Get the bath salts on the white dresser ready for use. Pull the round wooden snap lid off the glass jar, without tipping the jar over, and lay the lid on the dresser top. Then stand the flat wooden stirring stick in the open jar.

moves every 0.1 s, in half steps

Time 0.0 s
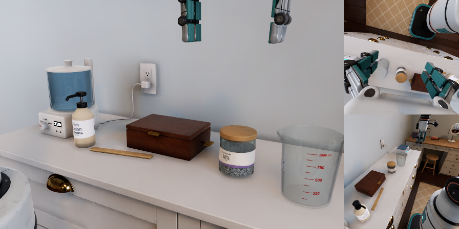C516 R524504370500600500412500548120e416411347

R501504496
R506512512500496500500
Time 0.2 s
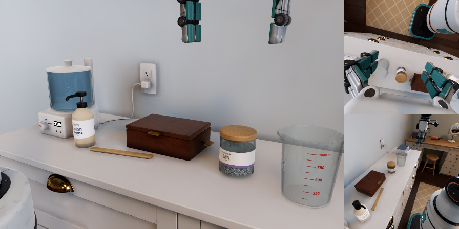C516 R524504370500600500412500548120e416411347

R513528533500492503500
R521548559501486506500
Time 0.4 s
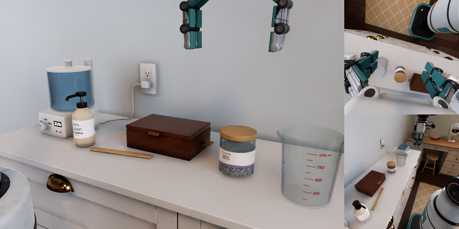C516 R526508375499600500410499544120e419411347

R526564581502480507500
R529570590502478507500
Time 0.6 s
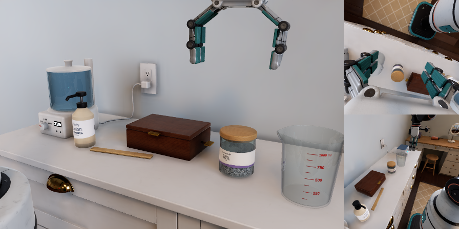C516 R529516385496600500407496537120e428411350

R528572592504476505500
R527572593504476505500
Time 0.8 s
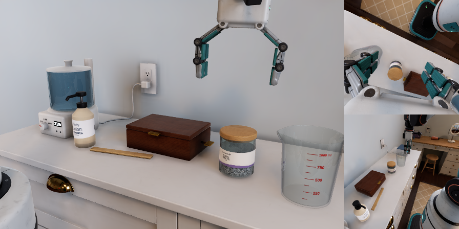C516 R532524396494600500404494528120e438412354

R527572593502476507500
R529572593502476507500
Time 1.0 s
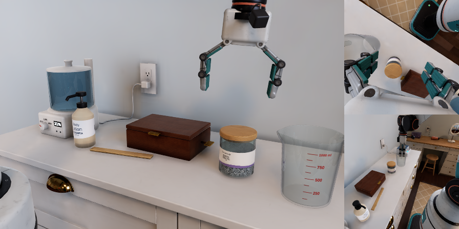C516 R535532407491600500402492519120e448415359

R529572593504478505500
R528570589504478505500
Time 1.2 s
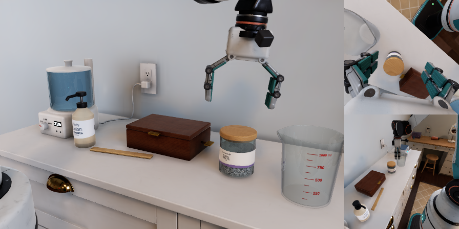C516 R538540417489599500401489510120e457419366

R526566585504480505500
R522554570504484505500
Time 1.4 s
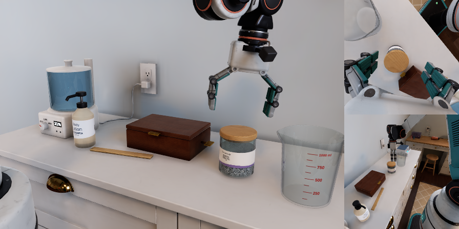C516 R541547427487599500401487503120e465425373

R516538545502488504500
R509520522
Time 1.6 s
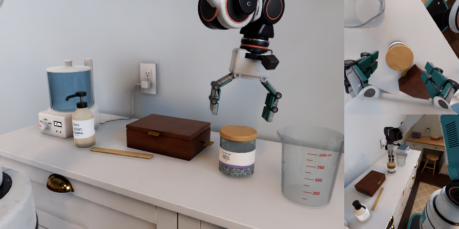C516 R542550431486599499401486499120e470428377

R504506505503498500500
R501502498
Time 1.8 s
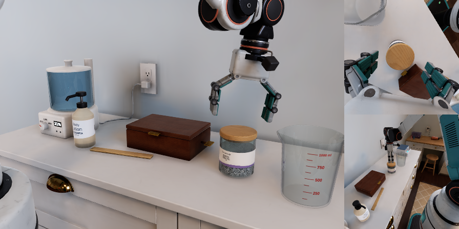C516 R542550431486599500401486498120e470429377

hold
hold
hold
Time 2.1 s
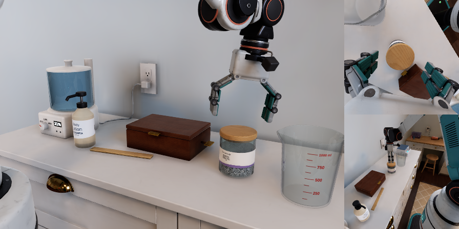C516 R542550431486599500401486498120e470429377

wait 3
R504502495
hold
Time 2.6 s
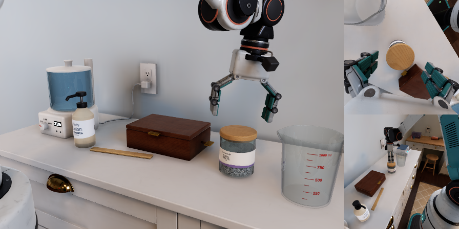C516 R543551431486599500401486498120e470429377

hold
hold
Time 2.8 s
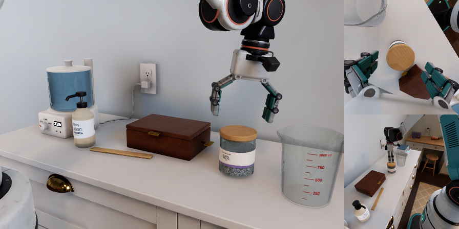C516 R543551431486599500401486498120e470429377

R501526496500500500492
R499548494
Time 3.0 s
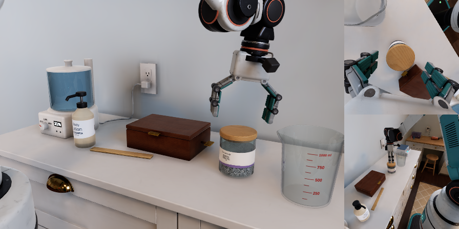C516 R543553431486599500401486498120e471429378

R502550494
R501538496
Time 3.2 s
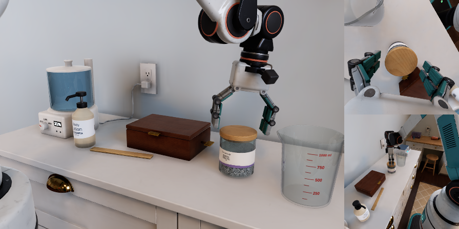C516 R543558430486599500401486498112e474432379

R501522496
hold
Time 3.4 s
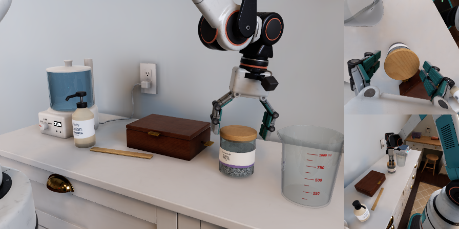C516 R543561430486599500401486498112e475433380

hold
hold
R501502498500500500460
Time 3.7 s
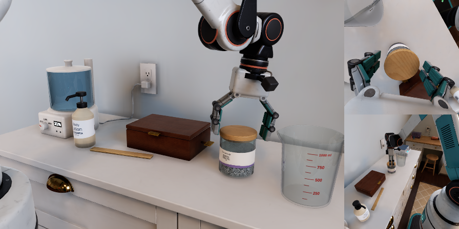C516 R543561430486599500401486498112e475433380

R501502498500500500460
R501502498500500500460
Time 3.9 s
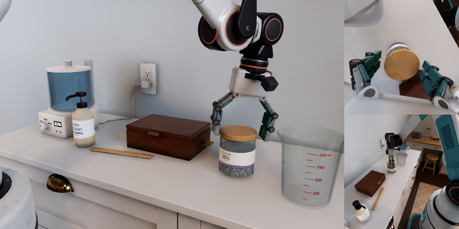C516 R543561430486599500401486498103e475433380

R501500498500500500460
R502502497500500500490
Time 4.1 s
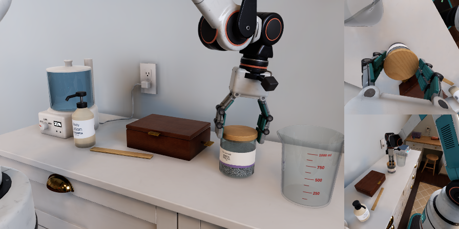C516 R543561430486599500401486498089e475433380

R501502498500500500490
R501502498500500500490
R501498498
R501494498
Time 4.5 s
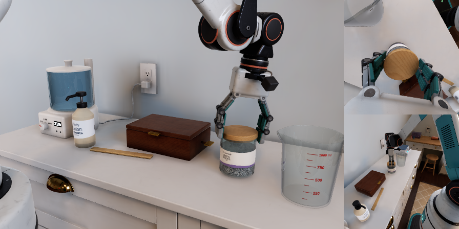C516 R543561430486599500401486498089e475433380

hold
hold
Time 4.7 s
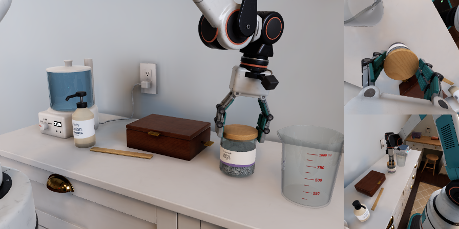C516 R543560430486599500401486498089e475432380

hold
R501496498500500500507
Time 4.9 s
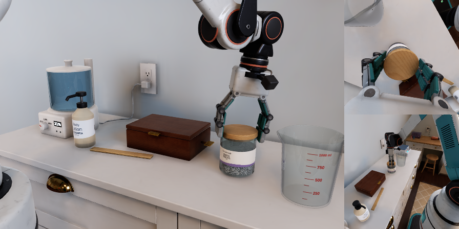C516 R543560430486599500401486498089e475432380

R501490498
R501486498
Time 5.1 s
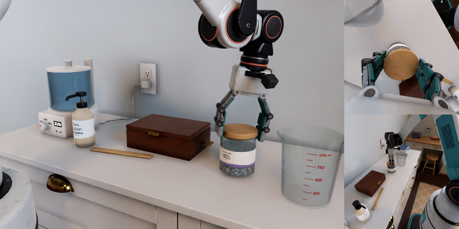C516 R543559430486599500401486498089e474432379

R500488497
R502494497
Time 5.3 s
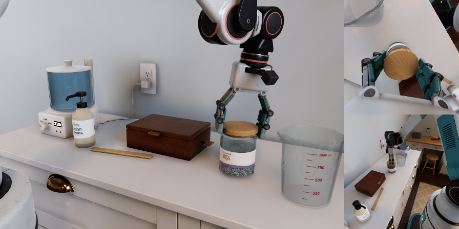C516 R543557430486599500401486498089e473431379

hold
R501502498
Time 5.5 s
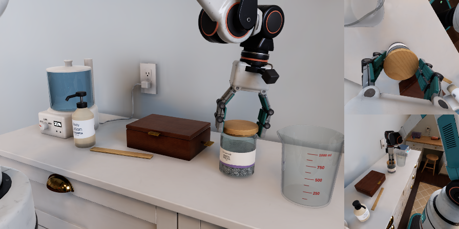C516 R543557430486599500401486498089e473431379

hold
hold
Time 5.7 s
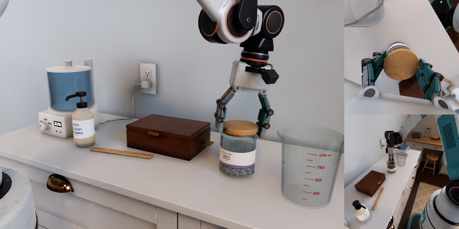C516 R543557430486599500401486498089e473431379

hold
R500476497500500500490
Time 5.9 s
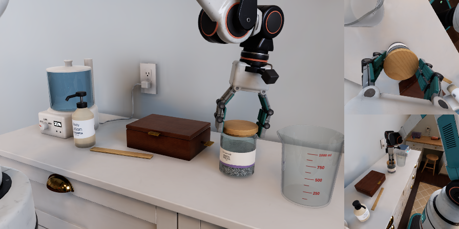C516 R543556430486599500401486498089e473431379

R494454495500496500500
R464456485502484497500
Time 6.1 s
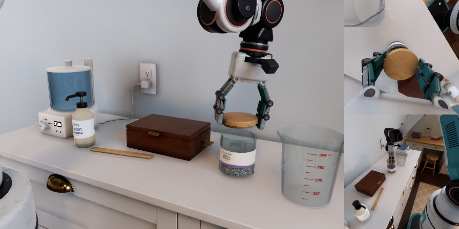C516 R541550430486599499401486495089e470429377

R431472475504472495500
R409498468502464494500
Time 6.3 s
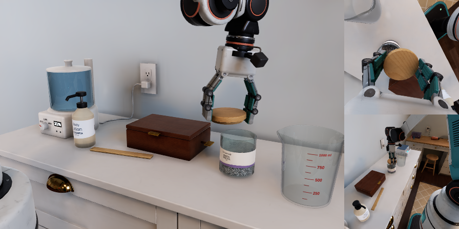C516 R532548427489599499402489483088e463424374

R404522467501460496500
R405536470501458496500
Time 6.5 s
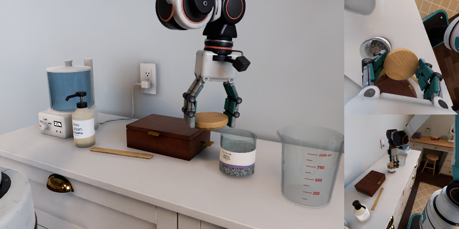C516 R521551423492600498406492467088e456420371

R412544470501462496500
R433558476501472498500
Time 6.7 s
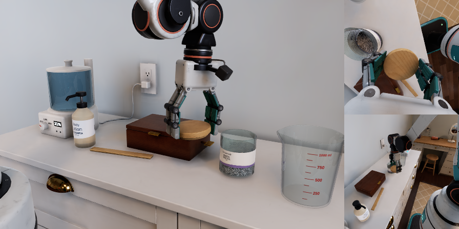C516 R511557420495600497411494455088e452418370

R457572484500482500500
R480580493500490500500
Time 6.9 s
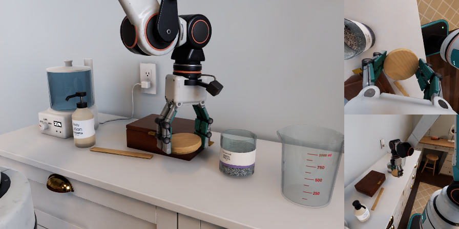C516 R507565419495600497414495449088e454420373

R494580498
R500574497
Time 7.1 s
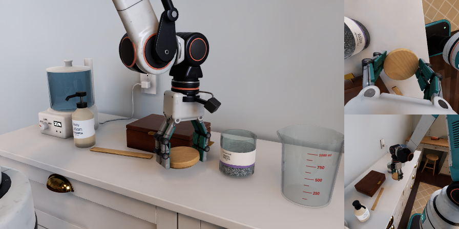C516 R507574419495600497414495449088e460424378

R501566498
R501548498
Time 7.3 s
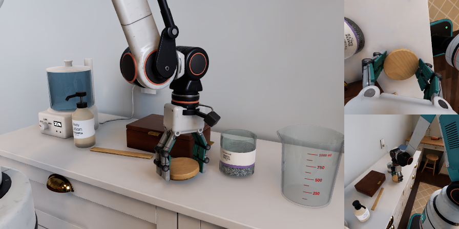C516 R507581419495600497414495449088e466428382

R501530498
R500514497
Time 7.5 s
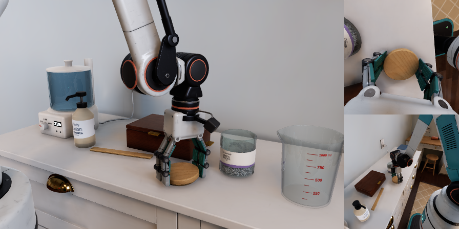C516 R506583419495600497414494449088e468430384

hold
R501502498
hold
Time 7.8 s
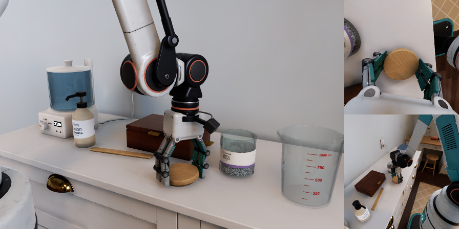C516 R506583419495600497414494449088e469430384

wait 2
R501502498500500500522
hold
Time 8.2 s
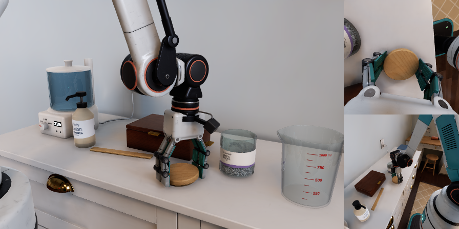C516 R506583419495600497414494449088e469431384

hold
hold
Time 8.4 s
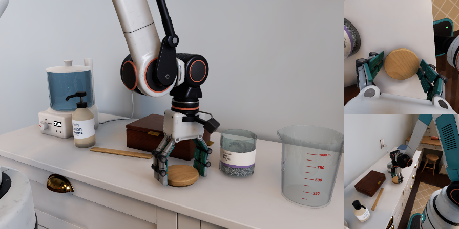C516 R506583419495600497414494449109e469431384

hold
hold
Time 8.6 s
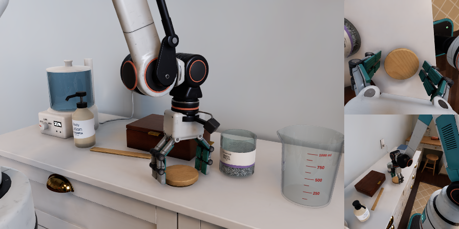C516 R506583419495600497414494449110e469431384

R502494497
R502478497
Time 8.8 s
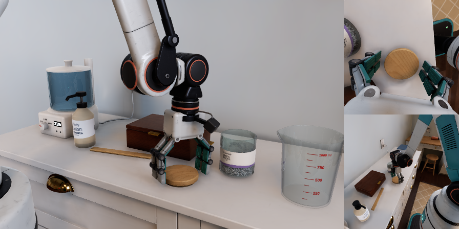C516 R507582419495600497414494449110e468430384

R501464498
R501454498
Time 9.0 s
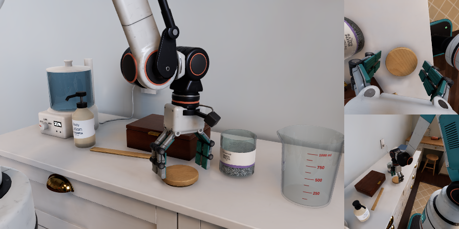C516 R507578419495600497414494449110e465427381

R500462497
hold
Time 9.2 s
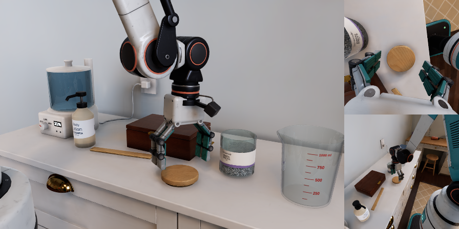C516 R506573419495600497414494449110e461425379

hold
hold
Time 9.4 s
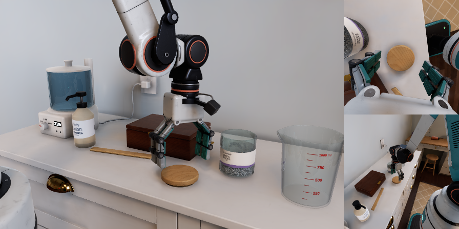C516 R506573419495600497414494449110e461424379

hold
R491478508503492502460
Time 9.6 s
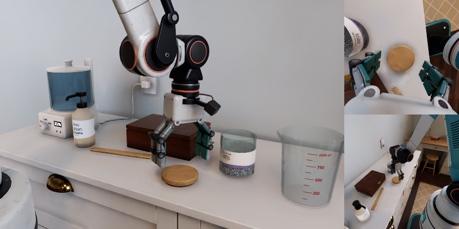C516 R506573419495600497414494449110e461424379

R476458525508484503460
R447460550515472504460
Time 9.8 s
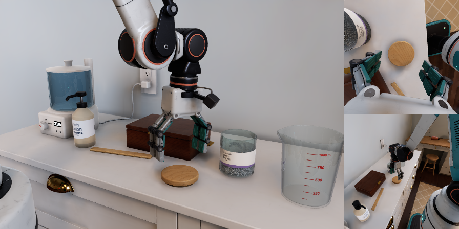C516 R504568422494600499418494444103e457422376

R424470573520460507460
R416474584521454509460
